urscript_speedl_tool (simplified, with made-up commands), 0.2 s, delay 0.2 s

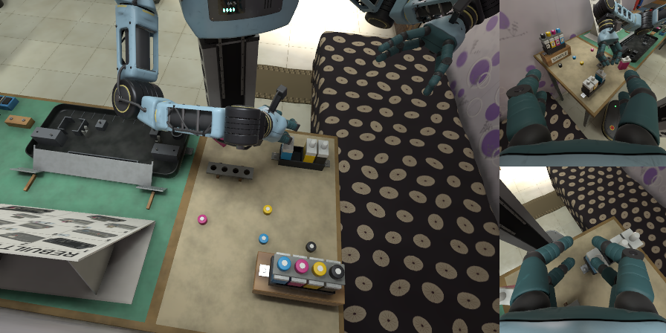R 99 539 449, 46 67 58, 79 0 -62, 25, tips 19 -21 131, 19 20 131, -19 20 131, -19 -20 131. L 358 389 488, -73 41 -55, -61 -1 79, 112, tips 19 66 131, 19 -66 131, -19 -66 131, -19 66 131. Base. Camera 679, 3 86 51, 100 -3 0

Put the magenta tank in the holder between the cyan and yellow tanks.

right: speedl(in_tool([-0.079, -0.206, -0.071, -0.33, -0.12, 0.31]), a=5)
right: rq_move(191)
right: set_thumb([0.000, 0.000, 0.000])
right: set_index([0.000, 0.000, 0.000])
right: set_middle([0.000, 0.000, 0.000])
right: set_ring([0.000, 0.000, 0.000])
left: speedl(in_tool([0.000, 0.000, 0.000, 0.00, 0.00, 0.00]), a=5)
left: rq_move(0)
left: set_thumb([0.000, 0.000, 0.000])
left: set_index([0.000, 0.000, 0.000])
left: set_middle([0.000, 0.000, 0.000])
left: set_ring([0.000, 0.000, 0.000])
set_base([0.000, 0.000, 0.00])
